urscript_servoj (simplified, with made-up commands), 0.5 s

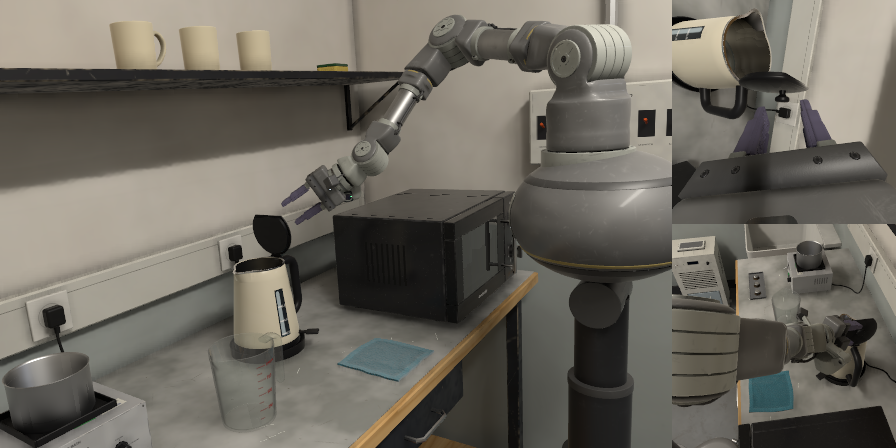R joints 29 74 43 103 -13 -31 40, 661 122 322, 75 41 -51, 41 32 85, 44. Torso joints 523. Camera -202 1147 557, 57 -79 -20, -82 -57 -8
servoj([0.5090, 1.2856, 0.7434, 1.7996, -0.2209, -0.5411, 0.6943])
rq_move(137)
set_torso([0.523])

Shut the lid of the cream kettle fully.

servoj([0.4702, 1.4440, 0.7969, 1.6398, -0.1889, -0.5974, 0.7691])
